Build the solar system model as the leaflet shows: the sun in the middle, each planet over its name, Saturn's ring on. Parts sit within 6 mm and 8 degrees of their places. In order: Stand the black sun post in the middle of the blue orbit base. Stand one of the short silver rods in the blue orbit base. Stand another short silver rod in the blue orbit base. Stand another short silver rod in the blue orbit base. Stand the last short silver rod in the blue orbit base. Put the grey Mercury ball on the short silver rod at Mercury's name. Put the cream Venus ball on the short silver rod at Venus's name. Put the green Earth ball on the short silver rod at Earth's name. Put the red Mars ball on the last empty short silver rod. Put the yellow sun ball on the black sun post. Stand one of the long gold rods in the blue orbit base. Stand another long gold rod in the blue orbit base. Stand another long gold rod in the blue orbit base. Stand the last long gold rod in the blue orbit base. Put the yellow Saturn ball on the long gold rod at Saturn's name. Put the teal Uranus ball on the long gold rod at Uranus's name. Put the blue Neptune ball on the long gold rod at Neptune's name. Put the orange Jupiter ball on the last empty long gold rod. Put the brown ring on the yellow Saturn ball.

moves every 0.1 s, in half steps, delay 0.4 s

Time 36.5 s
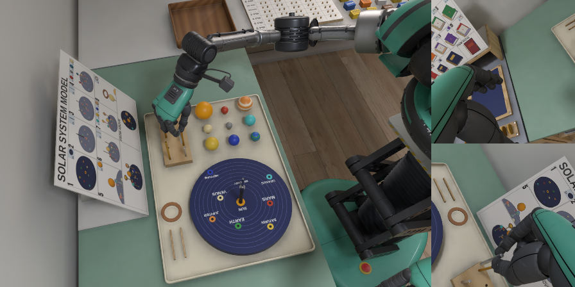C557 R478677378499600501430500429000t515537624i517554626m507544570r491540562l479539556e554658446 L576645281500600500594500533096t515512623i521394624m504394625r488393622l472396602e657640242

R554566443
R541566456
R525558473
R515548486t501503499i500496499r499501499
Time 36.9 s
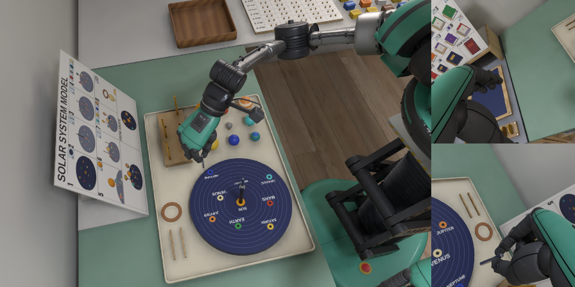C557 R492683362498600501429499429000t515537624i517554626m507544570r491540562l479539556e555663445 L576645281500600500594500533096t515512623i521394624m504394625r488393622l472396602e657640242

R505528497
R502512499501500502500
R500502500
hold
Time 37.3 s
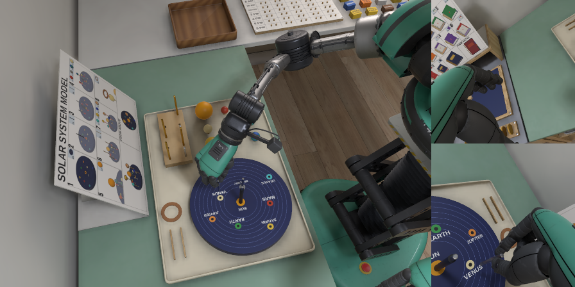C557 R501696353498600501429499430000t515537624i517554626m507544570r491540562l479539556e558670442 L576645281500600500594500533096t515512623i521394624m504394625r488393622l472396602e657640242

hold
R502510503492500502500
R502518503484500505500
R501518506
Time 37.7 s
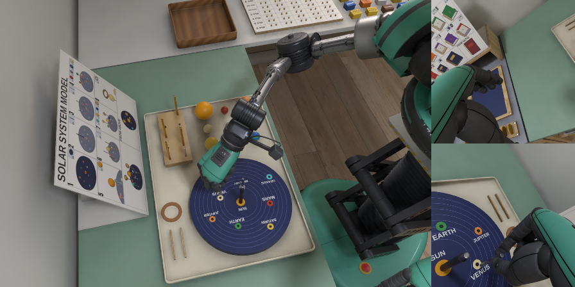C557 R501700352497600501429499430000t516537624i516554626m507544570r490541562l479539556e558671442 L576645281500600500594500533096t515512623i521394624m504394625r488393622l472396602e657640242

R501508502494500501500
R500506500498500501500
R500508500
hold
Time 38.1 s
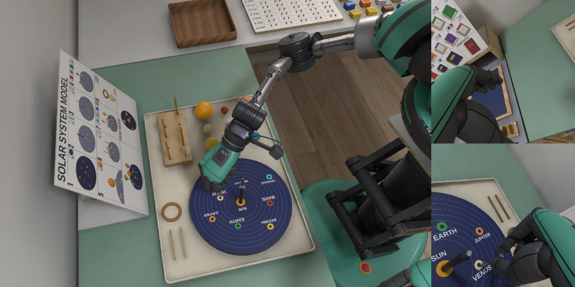C557 R501702352496600496429494430000t516537624i516554626m507544570r490541562l479539556e560673444 L576645280500600500594500533096t515512623i521394624m504394625r488393622l472396602e657640242

hold
hold
hold
R499504498
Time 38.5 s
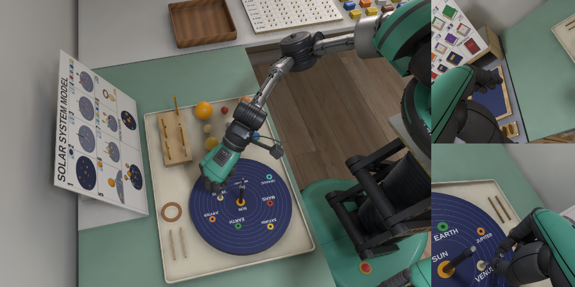C557 R502704352495600494429492430000t516537624i516554626m507544570r490541562l479539556e562674446 L576645280500600500594500533096t515512623i521394624m504394625r488393622l472396602e657640242

R499510498501500497500
R500514500
R500512500t500503499i500497499
R500508500t500501500i500499500
Rt500499500i500501500
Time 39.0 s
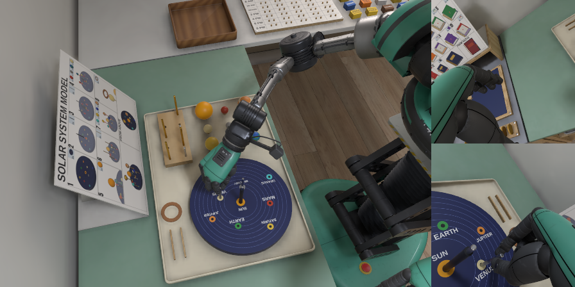C557 R501704352495600494429492430000t516537624i516554626m507544570r490541562l479539556e562674446 L576645281500600500594500533096t515512623i521394624m504394625r488393622l472396602e657640242

Rt500498500i500501500
Rt500498500i500502500
Rt500497500i499503500
Rt500496500i499507500m500500501r500500501l500500501
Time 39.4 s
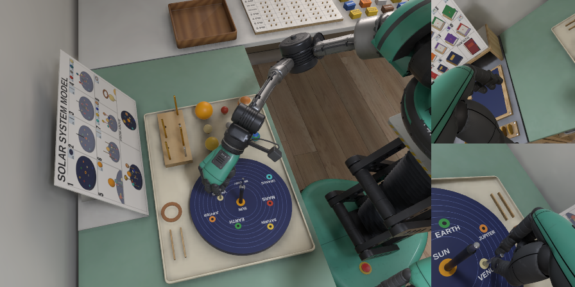C557 R501707352496600494429493430000t515536624i516554626m507544570r490541562l479539556e562674445 L576645281500600500594500533096t515512623i521394624m504394625r488393622l472396602e657640242

Rt500497500i499506499m500500503r500500502l500500502
Rt500499500i500504499
Rt500501500r500500502
Rm500500502r500500502l501500501
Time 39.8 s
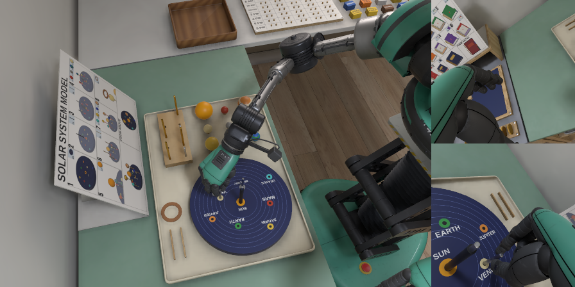C557 R501707352496600494429493430001t515534624i516556626m507544570r490541562l479539556e562674445 L576645281500600500594500533096t515512623i521394624m504394625r488393622l472396602e657640242

hold
Rr500499501
Rr500499501l500500501
hold
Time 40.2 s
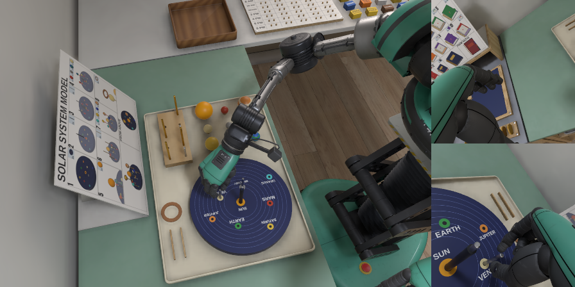C557 R501707352496600494429493430006t515532624i516561625m507544573r490541564l478539558e562674445 L576645281500600500594500533096t515512623i521394624m504394625r488393622l472396602e657640242

hold
R500484500t500499500
R501468502
R497458507500502500500
R493462516500506500500
R483462534501514497500
R471462553501522497500e497476525
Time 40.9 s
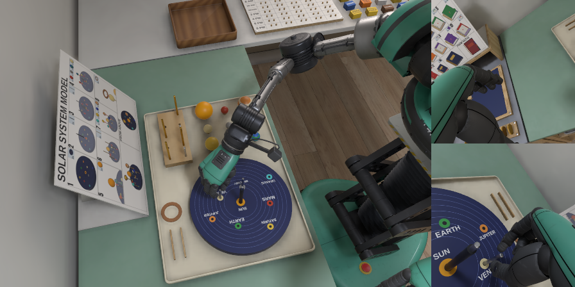C557 R501706352496600494429493430006t515532624i516562625m507544574r490540566l479539560e562674445 L576645281500600500594500533096t515512623i521394624m504394625r488393622l472396602e657640242

R463460565501530497500
R461464571502536499500
R463468570503538498500
R464470567502540496500
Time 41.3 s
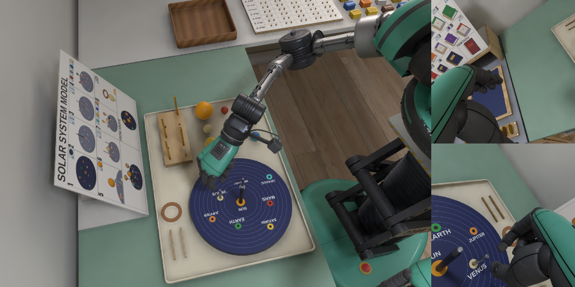C557 R500698355496600494426493433007t515531624i516562625m507544574r490540566l479539560e561672447 L576645281500600500594500533096t515512623i521394624m504394625r488393622l472396602e657640242

R464474564502540496500
R468476562501540497500
R468480562503540498500
R468482562503540498500
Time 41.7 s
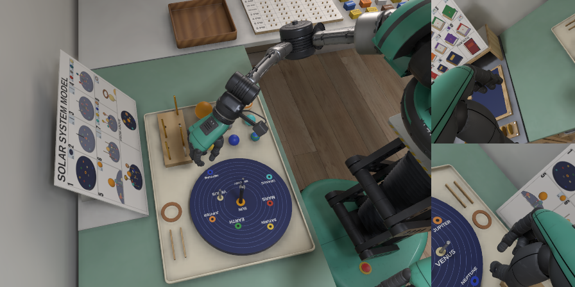C557 R493691369496600495412494452007t515531624i516562625m507544574r490540566l479539560e561667452 L576645281500600500594500533096t515512623i521394624m504394625r488393622l472396602e657640242

R465484561503540498500
R465488561502540499500
R466498563502538496500
R465508566502538496500e498490504
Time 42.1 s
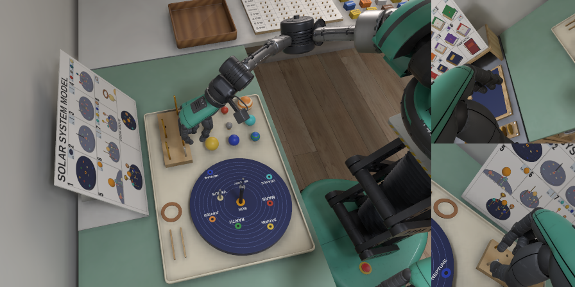C557 R486686382498600497403497478007t515531624i516562625m507544574r490540566l479539560e561665454 L576645281500600500594500533096t515512623i521394624m504394625r488393622l472396602e657640242

R468524559502536499500
R473540552503532501500
R482562535502522499500
R486568523502516499500
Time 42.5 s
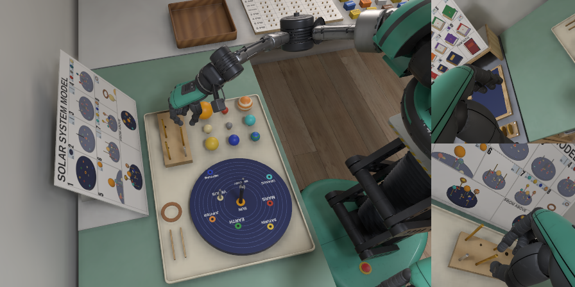C557 R479684395499600499400499505007t515531624i516562625m507544574r490540566l479539560e560663454 L576645281500600500594500533096t515512623i521394624m504394625r488393622l472396602e657640242

R493562511
R498542504500504500500
R501522502
hold
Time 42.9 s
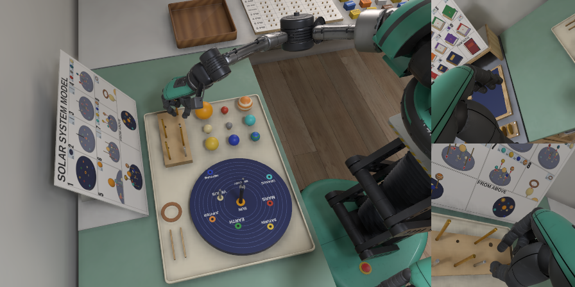C557 R474692405500600500404500527007t515531624i516562625m507544574r490540566l479539560e560664454 L576645281500600500594500533096t515512623i521394624m504394625r488393622l472396602e657640242

hold
hold
R503514501
R503526501
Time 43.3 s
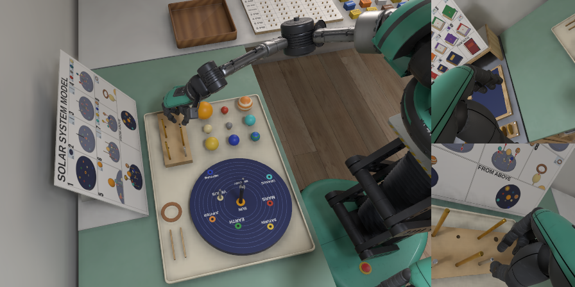C557 R473701407501600500405501531007t515531624i516562625m507544574r490540566l479539560e561667454 L576645281500600500594500533096t515512623i521394624m504394625r488393622l472396602e657640242

R503534501
R500528500
R500520500
hold
hold
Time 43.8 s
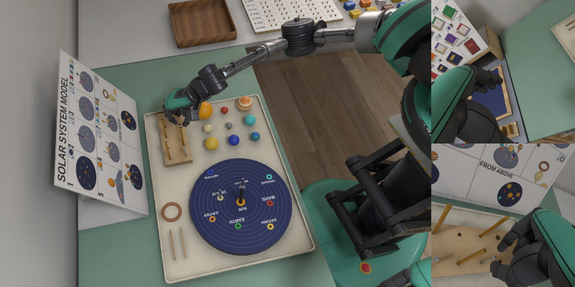C557 R473704407501600500405501531007t515531624i516562625m507544574r490540566l479539560e562667454 L576645281500600500594500533096t515512623i521394624m504394625r488393622l472396602e657640242

Rt500503500i500498500
Rt500505500i500496500
hold
Rt500504500i500496500
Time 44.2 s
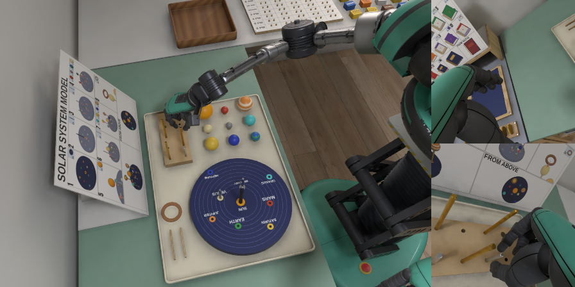C557 R473708407501600500405500531007t515531624i516562625m507544574r490540566l479539560e563669454 L576645281500600500594500533096t515512623i521394624m504394625r488393622l472396602e657640242

Rt500504500i501496500
Rt500504500i501496500
Rt500504500i501495500
Rt500503499i500497499m500500499r500500499l500500499
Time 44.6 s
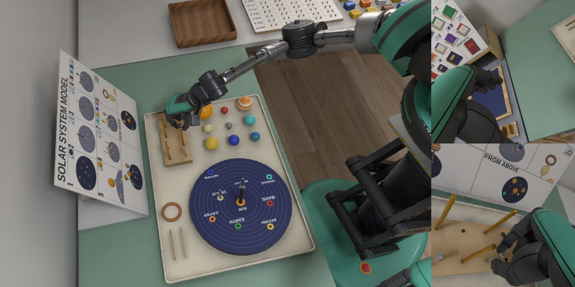C557 R473708407500600500405500531000t515536624i516558625m507544574r490540566l479539560e563669454 L576645281500600500594500533096t515512623i521394624m504394625r488393622l472396602e657640242

Rm500500498r500500498l500500498
Rm500500497r500500497l500500497
Rm500500497
hold
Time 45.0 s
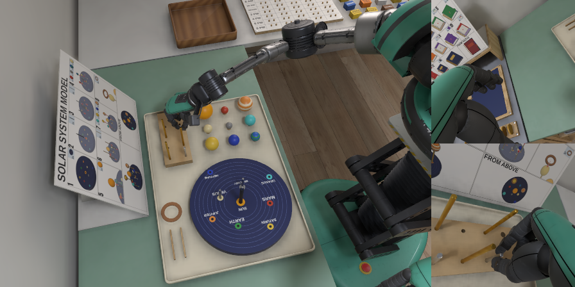C557 R473708407500600500405500531000t515538625i516556626m507544574r490540566l479539560e563669454 L576645281500600500594500533096t515512623i521394624m504394625r488393622l472396602e657640242

hold
R500484500m500500499r500501499
R500470500
R500456500
R503454501
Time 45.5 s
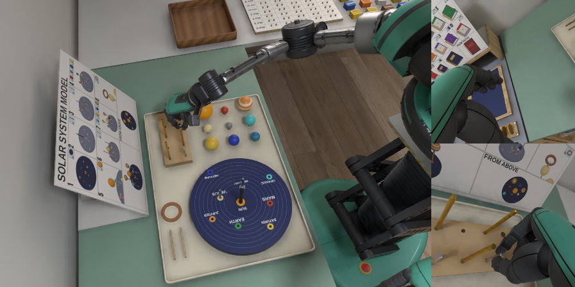C557 R473708407500600500405500531000t515538624i516556625m507544570r490540563l478539557e563669454 L576645281500600500594500533096t515512623i521394624m504394625r488393622l472396602e657640242

R502440499e489476502
R502428496500498500500
R506410487500494500500
R515400474501488502500
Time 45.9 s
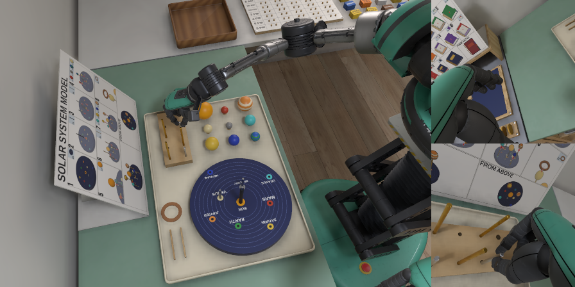C557 R473702407500600500405500531000t515538624i516556625m507544570r490541562l478539557e562668454 L576645281500600500594500533096t515512623i521394624m504394625r488393622l472396602e657640242

R524402455501484502500
R535418439501478502500
R546444418501472502500
R552464405501468502500e484494474
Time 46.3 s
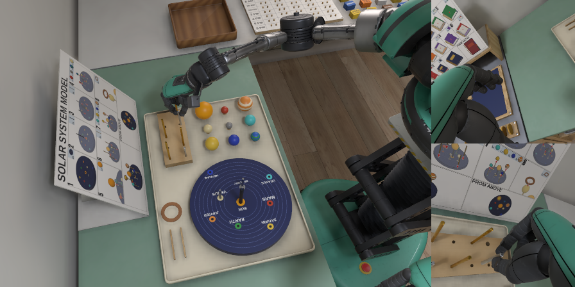C557 R474687405500600500404500528000t515538624i516556625m507544570r490541562l478539557e560663454 L576645281500600500594500533096t515512623i521394624m504394625r488393622l472396602e657640242

R556484397501466502500
R560498395501464502500
R560512395501464502500
R558520396499464503500
